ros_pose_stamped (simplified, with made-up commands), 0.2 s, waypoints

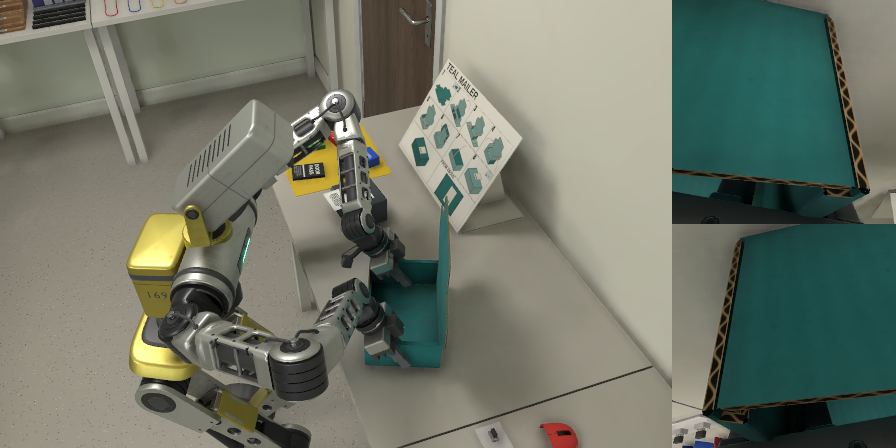R 452 -119 25, 52 -6 -85, -1 100 -8, 14. L 449 123 24, 52 8 -85, -1 100 9, 30. Base. Camera 460 -965 1187, -11 73 -67, 99 10 -6
right_pose: {position: {x: 0.4518, y: -0.1190, z: 0.0247}, orientation: {x: -0.017, y: 0.962, z: -0.038, w: 0.271}}
right_gripper: {position: 0.0138}
left_pose: {position: {x: 0.4491, y: 0.1225, z: 0.0241}, orientation: {x: 0.009, y: 0.962, z: 0.044, w: 0.270}}
left_gripper: {position: 0.0300}
base: {forward: 0.0000, left: 0.0000, turn_left: 0.000}

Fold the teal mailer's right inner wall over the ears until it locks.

right_pose: {position: {x: 0.4551, y: -0.1200, z: 0.0074}, orientation: {x: -0.019, y: 0.960, z: -0.038, w: 0.275}}
right_gripper: {position: 0.0122}
left_pose: {position: {x: 0.4514, y: 0.1232, z: 0.0139}, orientation: {x: 0.006, y: 0.960, z: 0.047, w: 0.275}}
base: {forward: 0.0007, left: -0.0002, turn_left: 0.000}
